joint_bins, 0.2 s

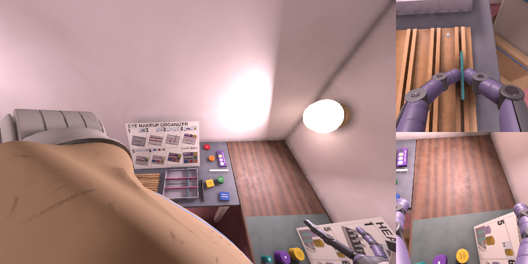R joints 5 55 -25 129 -38 -35 157, 387 -220 300, 63 44 -64, 57 -82 0, 126, tips 0 -74 146, 0 74 147. L joints -34 51 -54 52 26 44 123, 19 441 30, 46 -48 -75, -72 -69 0, 0, tips 0 9 146, 0 -8 147. Torso joints 705. Base. Head 42 48. Camera 69 54 793, 49 45 -74, 67 -74 0

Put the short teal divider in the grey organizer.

128 128 128 128 128 128 128 255 128 128 128 128 128 128 128 128 128 128 128 128 128 0 128 122 126 128 137 124 128 128 128 128 128 128
